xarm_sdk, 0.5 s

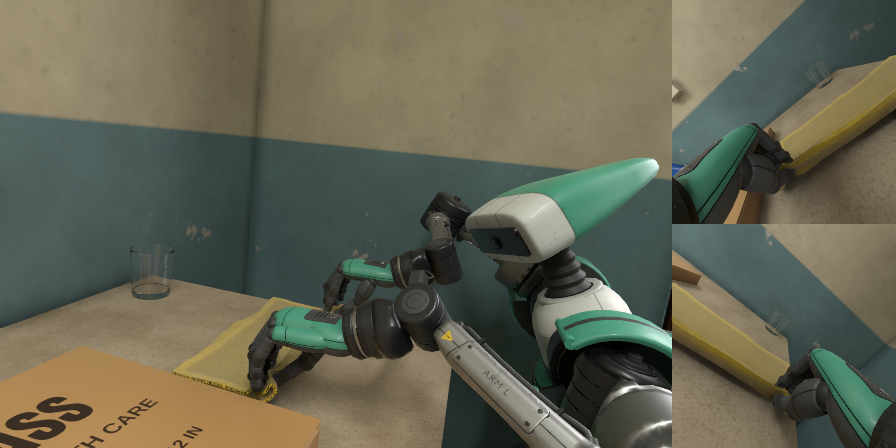R 558 48 865, 47 0 -88, 88 0 47, 1, tips 15 36 125, 22 53 126, 3 51 126, -13 48 121, -28 50 109. L 556 315 866, 47 1 -88, -88 2 -47, 0, tips 15 -38 125, 22 -54 127, 3 -51 126, -12 -48 122, -28 -50 109. Camera 343 810 1165, 28 -94 -17, -95 -30 10
right.set_servo_cartesian([557.6, 48.3, 865.3, 151.7, 0.0, 90.1])
right.set_gripper_position(6)
right.move_thumb(15.2, 36.3, 124.9)
right.move_index(21.6, 52.6, 126.3)
right.move_middle(3.4, 51.3, 125.9)
right.move_ring(-12.5, 47.9, 121.5)
right.move_little(-27.9, 49.6, 109.0)
left.set_servo_cartesian([556.3, 314.8, 866.2, -151.9, 0.7, -90.7])
left.set_gripper_position(0)
left.move_thumb(15.5, -37.7, 125.4)
left.move_index(22.0, -53.8, 126.7)
left.move_middle(3.4, -51.1, 126.2)
left.move_ring(-12.4, -48.0, 122.0)
left.move_little(-27.8, -49.8, 109.5)

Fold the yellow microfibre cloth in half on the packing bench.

right.set_servo_cartesian([557.3, 48.0, 864.9, 151.7, 0.0, 90.1])
right.set_gripper_position(146)
right.move_thumb(15.0, 30.5, 124.0)
right.move_index(20.7, 62.6, 124.7)
right.move_middle(3.8, 62.6, 125.0)
right.move_ring(-12.5, 61.8, 121.3)
right.move_little(-27.2, 64.3, 108.8)
left.set_servo_cartesian([556.6, 314.8, 865.6, -151.9, 0.8, -90.7])
left.set_gripper_position(144)
left.move_thumb(14.6, -31.2, 124.0)
left.move_index(21.0, -61.7, 124.8)
left.move_middle(4.1, -63.1, 125.3)
left.move_ring(-12.7, -61.5, 121.2)
left.move_little(-27.4, -63.8, 109.4)
